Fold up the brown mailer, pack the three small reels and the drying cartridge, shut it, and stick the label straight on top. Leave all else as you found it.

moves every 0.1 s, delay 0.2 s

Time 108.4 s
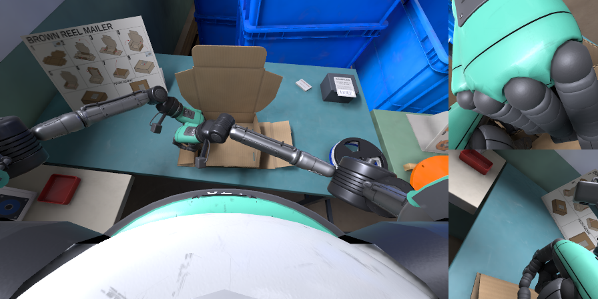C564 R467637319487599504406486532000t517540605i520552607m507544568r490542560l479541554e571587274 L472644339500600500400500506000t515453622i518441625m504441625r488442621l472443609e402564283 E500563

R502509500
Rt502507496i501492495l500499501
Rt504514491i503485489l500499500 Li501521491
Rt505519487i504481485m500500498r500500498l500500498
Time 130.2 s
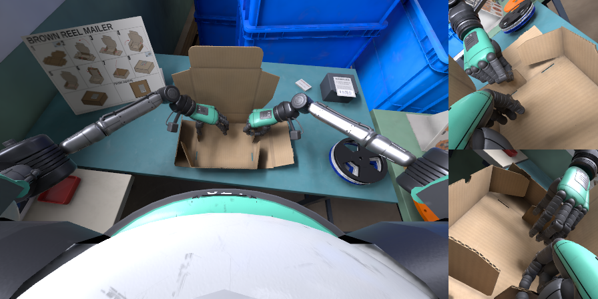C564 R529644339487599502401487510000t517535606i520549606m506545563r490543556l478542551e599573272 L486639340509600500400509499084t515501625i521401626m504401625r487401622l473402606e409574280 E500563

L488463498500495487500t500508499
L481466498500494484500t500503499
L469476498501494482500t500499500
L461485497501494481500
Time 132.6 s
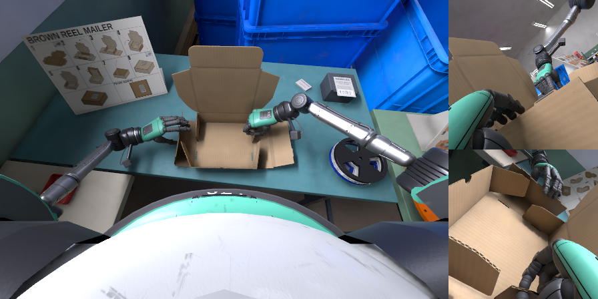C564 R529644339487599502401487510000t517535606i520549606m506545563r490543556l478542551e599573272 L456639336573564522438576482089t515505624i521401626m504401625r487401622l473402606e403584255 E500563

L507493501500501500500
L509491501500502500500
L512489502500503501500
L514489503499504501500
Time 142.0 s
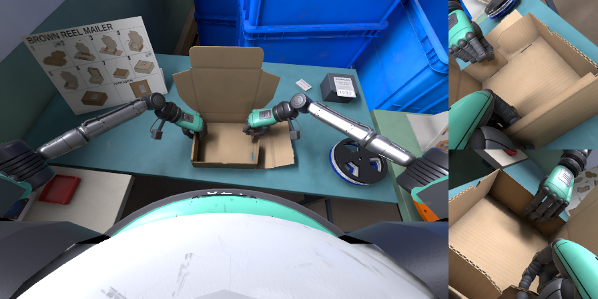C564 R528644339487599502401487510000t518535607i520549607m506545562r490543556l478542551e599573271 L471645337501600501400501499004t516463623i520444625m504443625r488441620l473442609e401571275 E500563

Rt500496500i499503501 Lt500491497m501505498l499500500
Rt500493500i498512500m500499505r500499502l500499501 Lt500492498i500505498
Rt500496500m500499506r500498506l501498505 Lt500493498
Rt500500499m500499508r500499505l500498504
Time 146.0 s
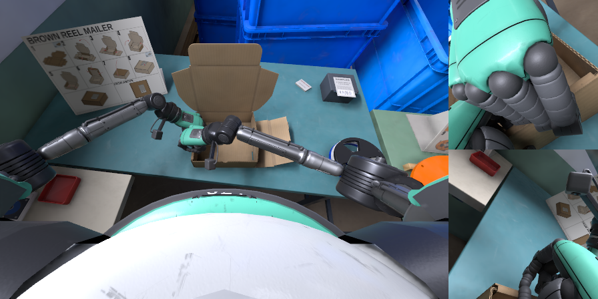C564 R471638319486599504405485528000t517541604i519551607m506543567r490541560l478541554e575585274 L471646337501600501400501499006t515465624i521444625m505443625r488440621l473442609e401572275 E500563

R503487500t501504498i501495497m500500497l500501498 L500504501t504470486i499518492m500511495r500503499l500501500
R510476502499502500500t501499500i501500500m500500497r500501497l500501498 L499505500t505464481i499520490m500512494r500504499
R522474505500504500500t500498500m500501499r499501499 L500507500i498521490m500513494
R533479506500506500500i500501500m500501502r500501501l501499501 L500508500l500501500
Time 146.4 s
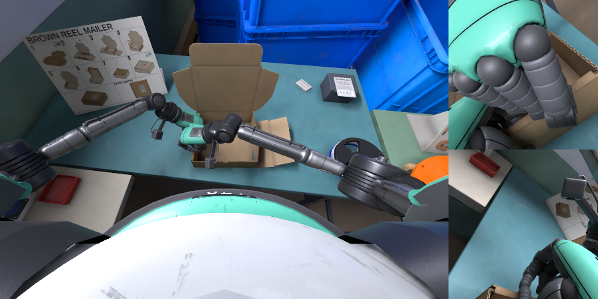C564 R471636318486599504405486528000t517541604i519551607m506544564r490542557l478542552e576585274 L471646337501600500400501499004t516464623i521445625m504444625r488441621l473442609e402572275 E500563

R541483508499508500500m500501503r500500503l501499502 Lr500502499
R544486509499509500500t501505497i501496497m500500504r500499504l501498503
R544487510499509500500t502513492i503488491
R544486510499508500500t503520486i504482485m500500501r499500500l501500500
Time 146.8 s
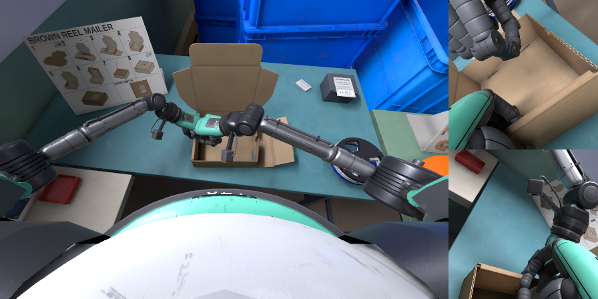C564 R487625321487599505409486538000t517539605i520552607m506544565r490542558l479541553e587581272 L471646337501600501400501499003t516463623i522445625m503445625r488443620l473443609e402572276 E500563

R545486509499508500500t503515491i503487490m500500497r500501497l500501498
R533490507500506499500t503510494i503491494
R515496504500503499500t502505497i502495497l500500498
Rt501500500i501499500m500500497r500501498l500501498
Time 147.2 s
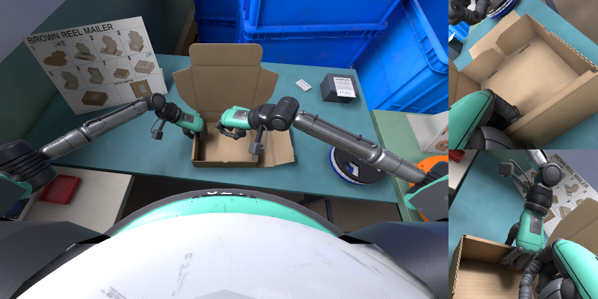C564 R506619325487599507414485549000t517541604i519551606m506544565r490542558l479541553e602574265 L471646337501600501400501499003t516463623i522445625m502445625r488443620l473443609e402572276 E500563

Rt500497501i500502501m500501498r500501498
Rm500501500r499500500l500500501
Rm500500503r500499502l501499502
R500500502t501505498i501495497m500499505r500499504l501499503
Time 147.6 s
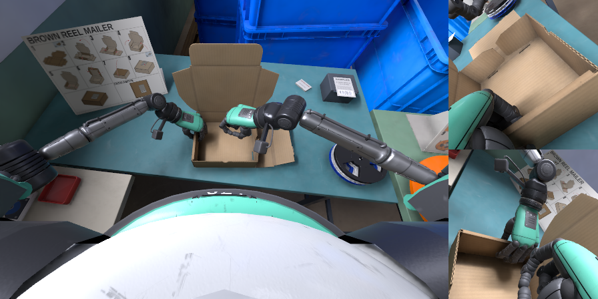C564 R507619325488599507415486550000t517539604i520552607m506545562r490543555l478542550e604572264 L471646337501600501400501499003t516463623i522445625m502445625r488443620l473443609e402572276 E500563

R500501503t503514492i503487491
Rt504521486i504482485m500500501r500500501l500500501
Rt503517488i503484488m500500497r500501497l500501498
Rt502512492i503489492r500501497
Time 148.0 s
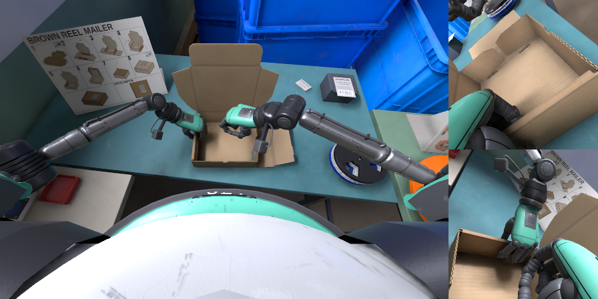C564 R507619325488599507415486550000t517540604i521551606m506544566r490542559l479541553e604572264 L471646337501600501400501499003t516463623i522445625m502445625r488443620l473443609e402572276 E500563

Rt501507496i502493496m500500497
Rt501505497i502495497r500500498l500500499
Rt501500504i500502506m500499503r500499500l500500499
Rt501483516i498522518m499498523r500494514l502496504
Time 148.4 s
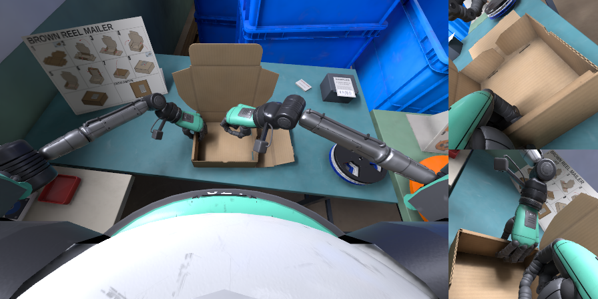C564 R507619325488599507415486550000t517541604i519551606m506544563r490543556l478542551e604573264 L471646337501600501400501499003t516463623i522445625m502445625r488443620l473443609e402572276 E500563

Rt493461520i498544520m498519552r499503545l503493527
Rt498451514i501553509m498552557r495542564l500513551
Rt498461503m499563538r496564551l492551551
Rt502481498i502516496r499558522l491565527
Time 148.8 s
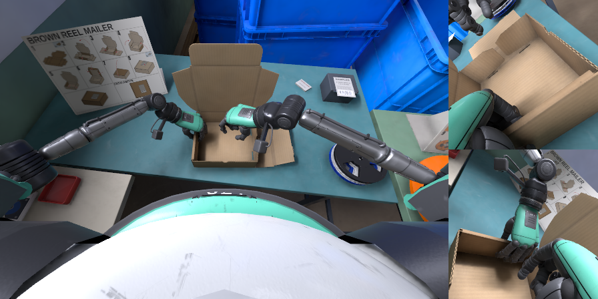C564 R507619325488599507415486550034t515516623i519582627m505547601r489537585l481534566e604573264 L471646337501600501400501499003t516463623i522445625m502445625r488443620l473443609e402572276 E500563

Rt500492498r500531502l494547504
Rt500497499m500507499r501514498l499522494
R501500501t500499500i500499501l500510496
R505500501t500503501i499491502m500496500r500499499l500499500
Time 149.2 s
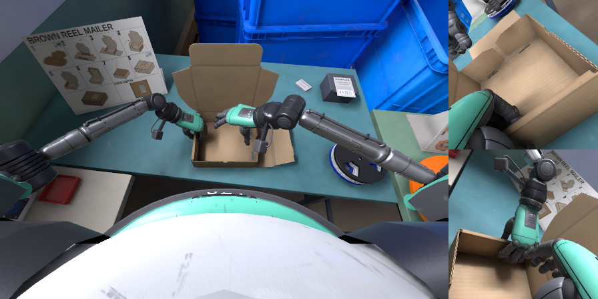C564 R507619325488599507415486550096t515488623i522607623m504603626r487600623l472594607e604573264 L471646337501600501400501499003t516463623i522445625m502445625r488443620l473443609e402572276 E500563

R520498501500502500500t500509502i499485502m500490500r500491500l500493503
R535497501500504500500t500512502i500489501m500488500r500489500l500494503
R542496501499504500500t500511501i500493499m500488500r500489500l500496502
R543496501499504500500t500511500i500493499m500488500r500489500l500494502
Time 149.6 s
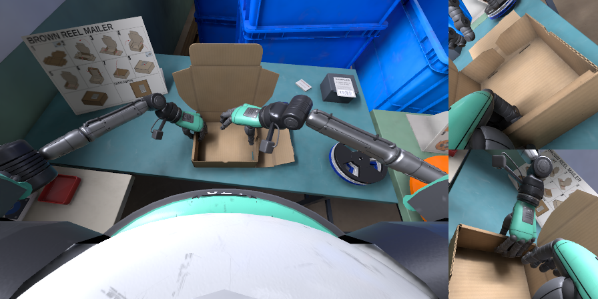C564 R511618325488599507415486551095t515490624i521598627m504601625r488602622l472598605e607570263 L472646337501600501400501499003t516463623i522445625m502445625r488443620l473443609e402572276 E500563

R543496502499504500500t500510500i500490500m500489500r500489500l500490502
R543497502499504500500t500510500i500496500m500495500r500496500
R542496501500504500500t500504500i500496500m500497500r500496500
R542496501500504500500t500503500
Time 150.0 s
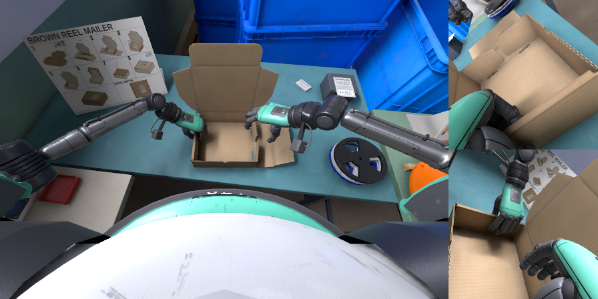C564 R532616325488599508419486557065t515506625i521585626m504585625r488586622l472587609e618558255 L471646337501600501400501499003t516463623i522445625m502445625r488443620l473443609e402572276 E500563

R543497501499504500500
R543497502499504500500t501512499i500493500m500496500
R542497502499504500500t500501500i500499500m499500500
R542501502499504500500t500509499i500495500m500497500
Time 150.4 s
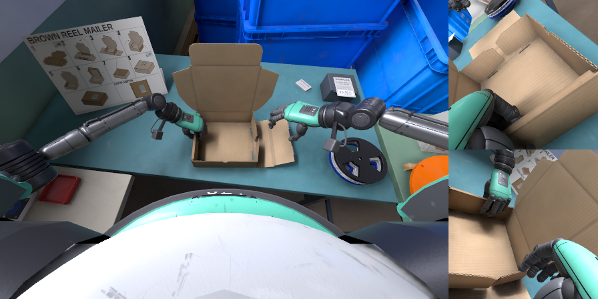C564 R550614325489599509423486562059t515510625i521583626m505583625r488584622l472585609e625543248 L471646337501600501400501499003t516463623i522445625m502445625r488443620l473443609e402572276 E500563

R541517501t499495500i500503500m500502500
R538533501m500501500
R530540501t500494500
R522542501500499499500
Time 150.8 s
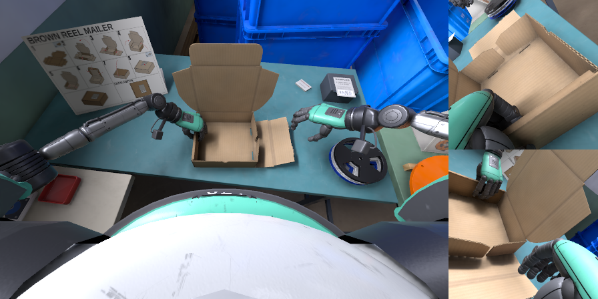C564 R568618325489599509425486565051t515515624i521580626m504582625r488584622l472585609e628532243 L471646337501600501400501499003t516463623i522445625m502445625r488443620l473443609e402572276 E500563

R513544501500498499500
R505543501500498500500
R497536502500497500500e492528506
R489525502500497499500
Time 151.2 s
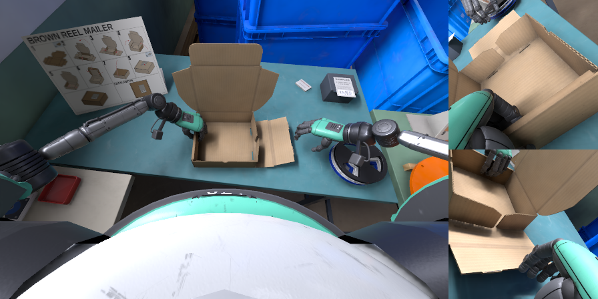C564 R576636325489599508424486563057t515511624i521583626m504583625r488584622l472585609e626541244 L471646337501600501400501499003t516463623i522445625m502445625r488443620l473443609e402572276 E500563

R482507503501496499500
R474491502500494500500i501506500
R472477503499492500500i502510500
R471470504499490500500i502515501
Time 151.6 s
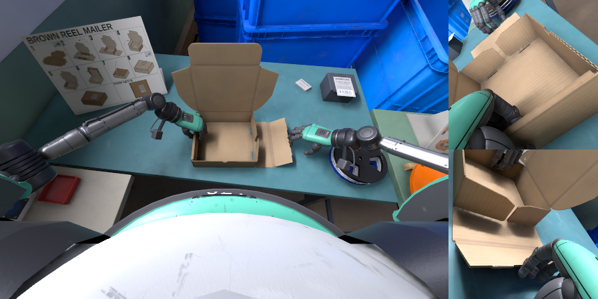C564 R572643326489599509421486560053t515510624i519573625m504582625r488584622l472585609e623550247 L471646337501600501400501499003t516463623i522446625m502445625r488443620l473443609e401572276 E500563

R473470508499488500500i503514500
R475471511500485500500i503511500
R476476512500483499500i502507500
R475480513500481499500
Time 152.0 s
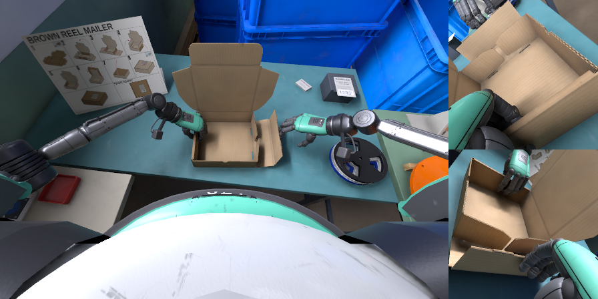C564 R561631328487599507413485547058t515511624i521585625m504583625r488584622l472585609e623548250 L472646337501600501400501499003t516463623i522445625m502445625r488443620l473443609e402572276 E500563

R473484514500481500500i500501500
R471487514500482500500i499499500
R469491513500483500500i499498500e481514529
R469495511500486500500i499498500
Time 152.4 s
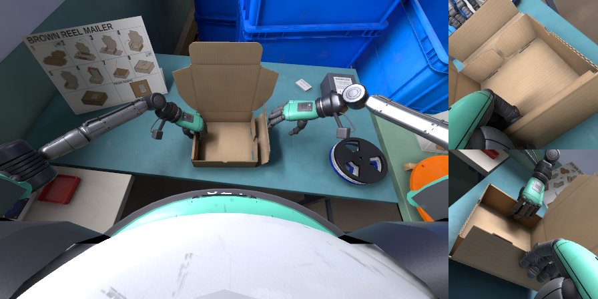C564 R550623333486599503403486521060t515510624i523588625m504583625r488584622l472585609e619554258 L471646337501600501400501499003t516463623i522445625m502445625r488443620l473443609e402572276 E500563

R470499508500492500500i499497500
R470504504i499497500
R472508502500500498500i499498500m500501500
R473512501500500496500i500499500
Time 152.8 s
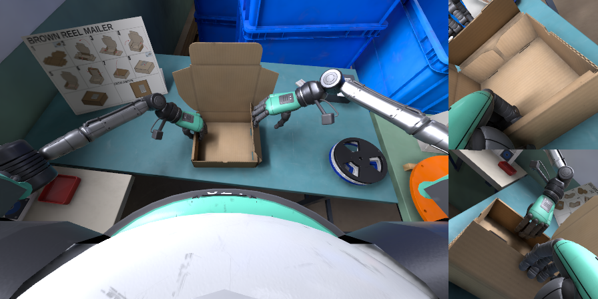C564 R538621336486599501401486505059t515510624i522585625m504582625r488584622l472585609e611560268 L471646337501600501400501499003t516463623i522445625m502445625r488443620l473443609e402572276 E500563

R477518501500500496500
R481523501500501496500i500502500
R488526501500501495500i500503500
R494526501500500495500i500504500
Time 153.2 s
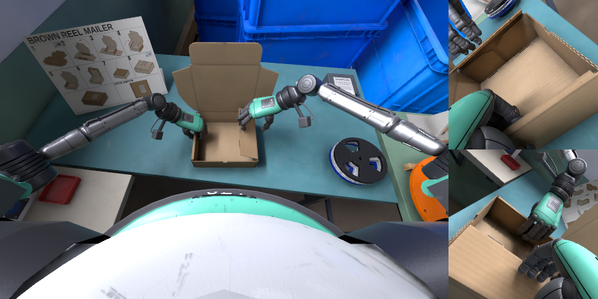C564 R526627337491600500401491505056t515510624i521580625m504583625r488584622l472585609e605565273 L471646337501600501400501499003t516463623i522445625m502445625r488443620l473443609e402572276 E500563

R498517501
R499507501i500501500
Rm500502501
Rt500501500i500499500
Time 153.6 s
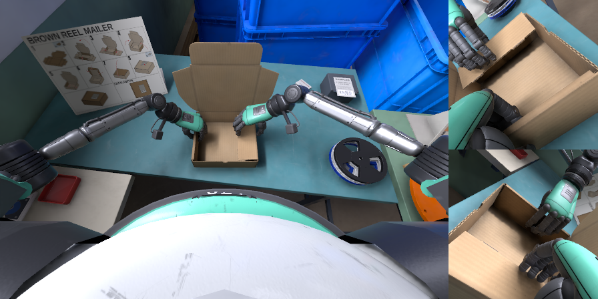C564 R524635336496600500400496505058t515510624i521583625m504582625r488584622l472585609e600568275 L471646337501600501400501499003t516463623i522445625m502445625r488443620l473443609e402572276 E500563

R502503501499500499500i500496500m500497501r500497500l500495500
R507513502499500498500i500495500m500495500r500495500l500494500
R511521503i500495500l500494500
R510521504500500502500i500495500m500495500r500495500l500494500
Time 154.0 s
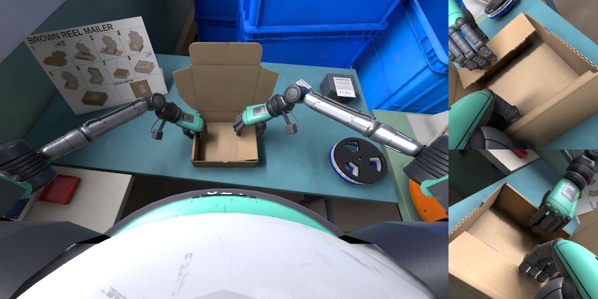C564 R524636337496600500400496505057t515510624i521581625m504582626r488583622l472582609e600568276 L471646337501600501400501499003t516463623i522445625m502445625r488443620l473443609e402572276 E500563

R507517505500500506500i500495500m500501500r500495500l500494500
R504511504t500501500i500500501m500501500r500494500l500497500
R502506503500500500500t500509500i500497500m500499500
R501503502500500498500m500497500r500498499
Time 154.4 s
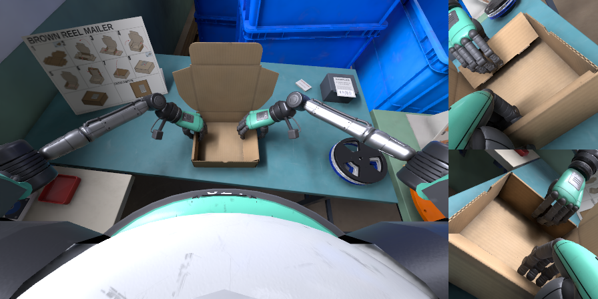C564 R528644337492600500400492505052t515511624i521577625m504579625r488576622l472575609e599571274 L471646337501600501400501499003t516463623i522445625m502445625r488443620l473443609e402572276 E500563

R502503502500501498500t500508500i500495499m500496500l500499500
R502503502500501498500t500506499i500495499m500496499l500497500
R502503502500500498500i500494499m500496499l500496500
R502502502500500498500t500504500m500496500
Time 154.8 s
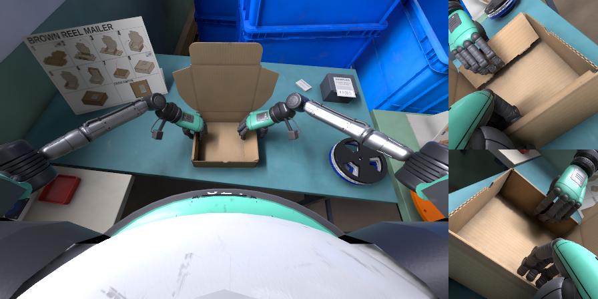C564 R528645338494600500400494505042t515519624i521576625m504577625r488575621l472574609e598572274 L472646337501600501400501499003t516463623i522445625m502445625r488443620l473443609e402572276 E500563

R502502501500500498500i499495500m500496500l501498500
R501502501500500498500t500502500i499495500l501498500
R501502501t500503500i500494500m500496500l500497500
R501502501499500499500i500494499m500496499l500497500
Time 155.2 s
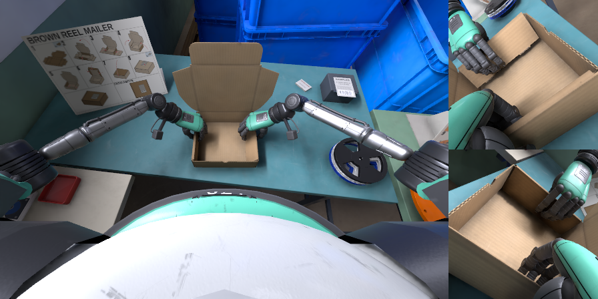C564 R529646338497600500400497505035t515524624i521573625m504574625r488574621l472571609e598571275 L472646337501600501400501499003t516463623i522445625m502445625r488443620l473443609e402572276 E500563

R502503502499500498500t500503500m500496500
Rt500503499i500494499m500496499l500497500e501497503
R502503501500500499500m500496500
hold
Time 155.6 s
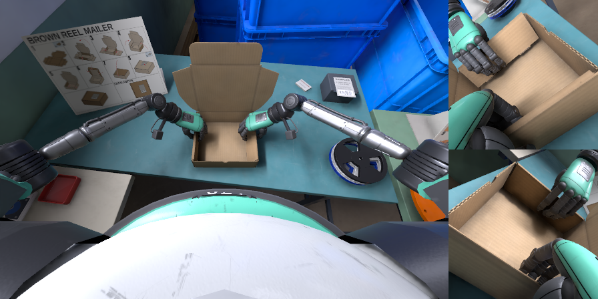C564 R529647338498600500400498505030t515526624i521570625m504571625r488574621l472568609e597571275 L472646337501600501400501499003t516463623i522445625m502445625r488443620l473443609e402572276 E500563

Rt500502500
Rt500503499i499495499
Rt500504499i499494499m500497499
Rt500505499
R501502501t501507499i500492499m500495499r500499500l500499500
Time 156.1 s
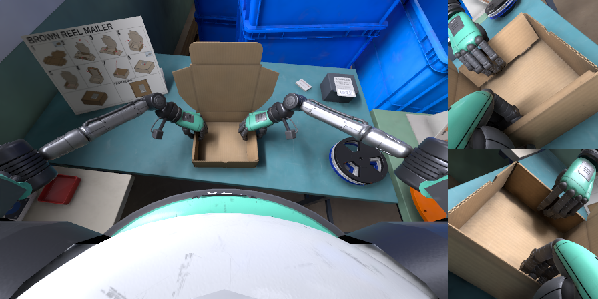C564 R529647338499600500400499505027t516528623i521569625m504570625r488574621l472565609e598571276 L472646337501600501400501499003t516463623i522445625m502445625r488443620l473443609e402572276 E500563

Rt501508498
R500502501t501509498i500491498m500494499
R499502501t501511498i500490498m500494499r500499500l500498500
Rt501512497
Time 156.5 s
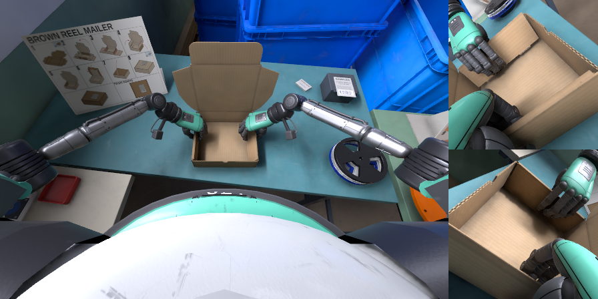C564 R529647338499600500400499505024t515529623i521567625m504568625r488573621l472565609e598571276 L472646337501600501400501499003t516463623i522445625m502445625r488443620l473443609e402572276 E500563

Rt501515496i499490498m500494499r500499500
Rt501517495i499489497r500499500l500499500
Rt502518495m500494498r500498500
Rt502519494i500488497m500493498l500499500
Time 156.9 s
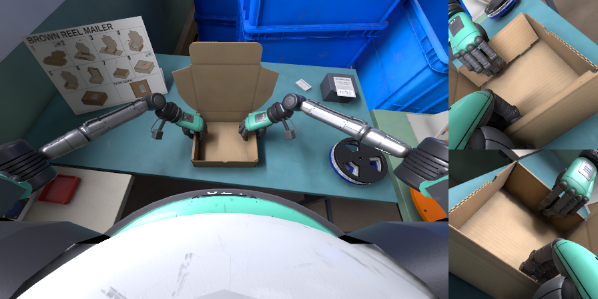C564 R528647338499600500400499505023t515529623i521566625m504567625r488572621l472563609e597571276 L471646337501600501400501499003t516463623i522445625m502445625r488443620l473443609e402572276 E500563

hold
Rt502521493i499487496r500498500
hold
R499501501t502522492i499486495m501492497r500498500
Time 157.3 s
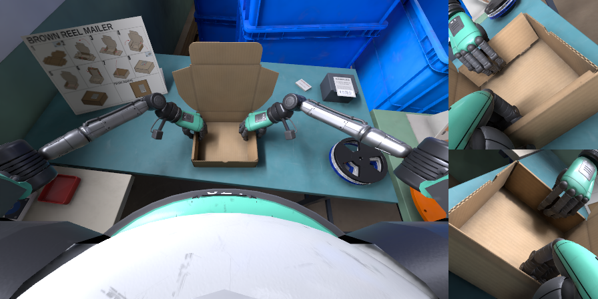C564 R528647338499600500400499505021t515530623i521565626m504566625r488571621l472562609e597571276 L471646337501600501400501499003t516463623i522445625m502445625r488443620l473443609e402572276 E500563

Rt502523492r500498500
R499500501t503524491i500485495r500498500
hold
Rt503526490i499484495m500491497r500498500
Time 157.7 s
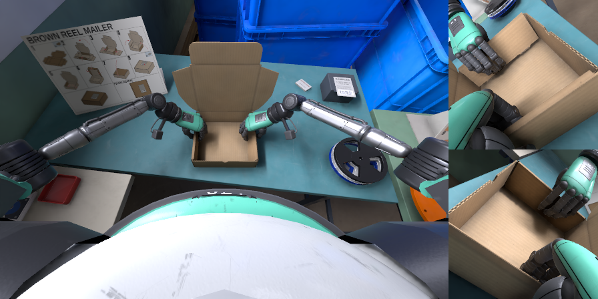C564 R529647338500600500400500505020t515530623i521564625m504565625r488568621l472562609e597571276 L471646337501600501400501499003t516463623i522445625m502445625r488443620l473443609e402572276 E500563

hold
Rt503528489i499483494m500491496r500497500
hold
Rt504530487i499482493m500491496r500497499
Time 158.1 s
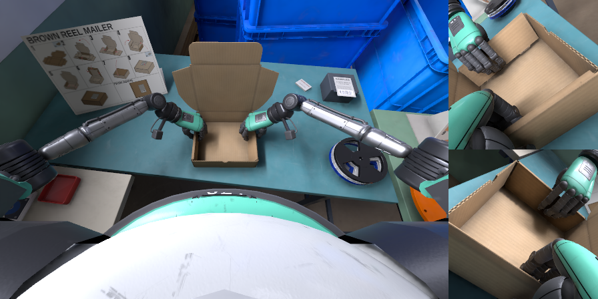C564 R529647338500600500400500505019t515531623i521564625m504565625r488566621l472562609e598571276 L471646337501600501400501499003t516463623i522445625m502445625r488443620l473443609e402572276 E500563

hold
Rt504531486i499482493m500491496r500497499
hold
Rt504532485i499481492m501490496
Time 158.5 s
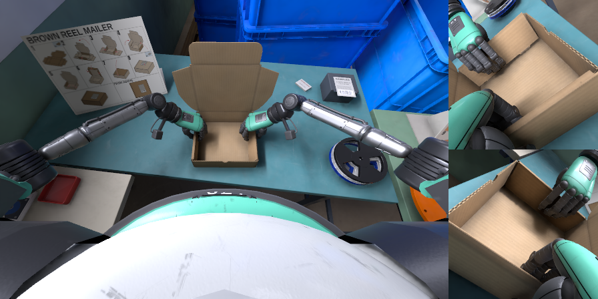C564 R529647338500600500400500505018t515532623i521563625m504564625r488564621l472562609e597571276 L471646337501600501400501499003t516463623i522445625m502445625r488443620l473443609e402572276 E500563

hold
Rt505533484i499480492m501490496
R497499502
hold
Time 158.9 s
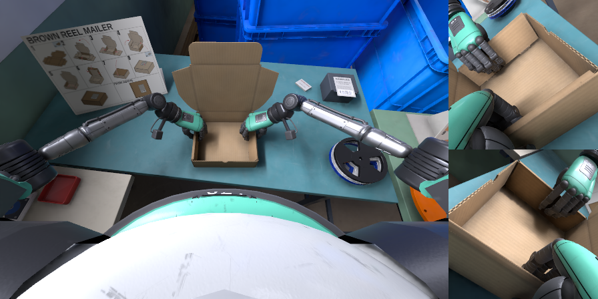C564 R529647338500600500400500505016t515532623i520562625m504564625r488564621l472562609e597571276 L471646337501600501400501499003t516463623i522445625m502445625r488443620l473443609e402572276 E500563

hold
hold
R497498501
R498498501
R499498502
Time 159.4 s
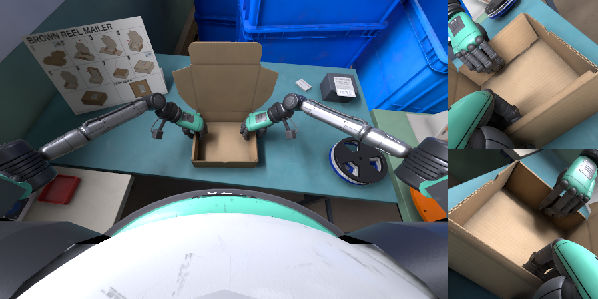C564 R529647338500600500400500505015t515533622i520562625m504563625r488564621l472562609e597571276 L471646337501600501400501499003t516463623i522445625m502445625r488443620l473443609e402572276 E500563

R499498502
R499498501
Rt504531486i500480492m500490496r500497499
Rt504530486l501498500
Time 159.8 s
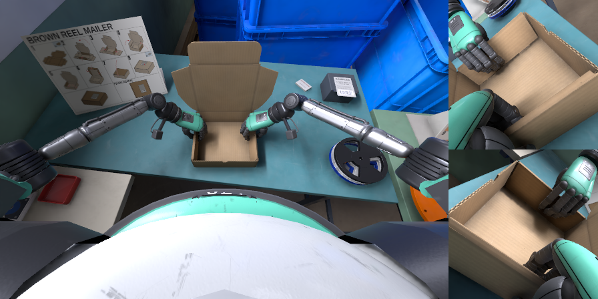C564 R529647338500600500400500504014t515534622i520562625m504563625r488564621l472562609e598570276 L471646337501600501400501499003t516463623i522445625m502445625r488443620l473443609e402572276 E500563

hold
hold
L500500501500500500500
Rl500498499
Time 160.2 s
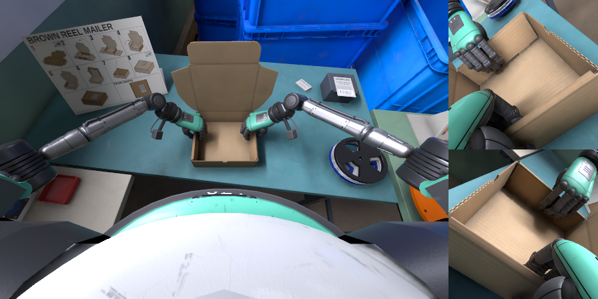C564 R529646338500600500400500504014t515534622i520562625m504563625r487564621l472562609e598570276 L471646337501600501400501499003t516463623i522445625m502445625r488443620l473443609e402572276 E500563

hold
hold
hold
L500500500
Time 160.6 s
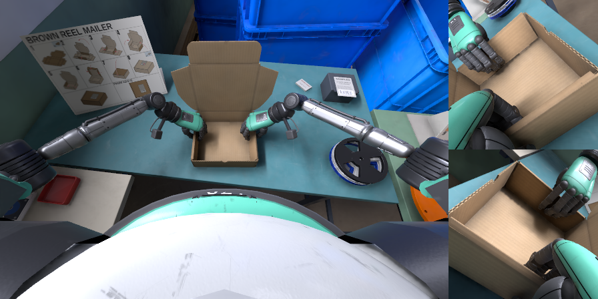C564 R529646337500600500400500504013t515534622i520562625m504563625r487563620l472561609e598570275 L471646337501600500400501499003t516463623i522445625m502445625r488443620l473443609e402572275 E500563

R499499501
hold
hold
Rl499499500
L500500500
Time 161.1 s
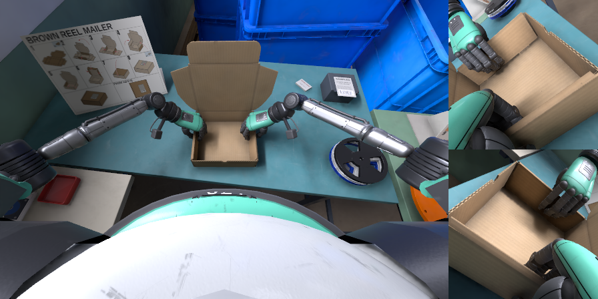C564 R529646337500600500400500504013t515534622i520562625m504563625r487563620l472561609e598570275 L471646337501600501400501499003t516463623i522445625m502445625r488443620l473443609e402572275 E500563

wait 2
Lt504467484i498518491m502511495l500501500
R500501499t504523491i501484494m500492496r500498500 Lt502484494i499508497m501505498r500501500
R500502499t503516495i501488496m500494497r500499500 Lt500501500i499500500m499500500r500499500l500499500
R500502500t502511497i501491497m500495498 Li499499500m499499500l500498500
Rt501508498i500493498m501497499 Lt500501500i500498500m500498500r500498500l500497500
